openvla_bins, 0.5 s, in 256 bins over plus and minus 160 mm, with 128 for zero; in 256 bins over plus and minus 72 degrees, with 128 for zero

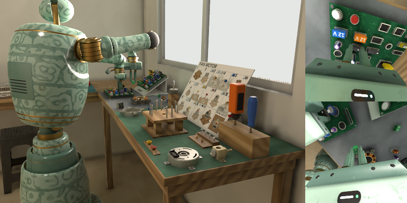R -125 -133 1666, 0 97 24, 99 -4 16, 13. L -225 -78 1781, 0 97 25, -34 -23 91, 21. Base. Camera 389, -1 -97 -24

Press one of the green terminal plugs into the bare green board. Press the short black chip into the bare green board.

128 128 128 128 128 128 0 126 136 129 128 128 128 1 128 128 128
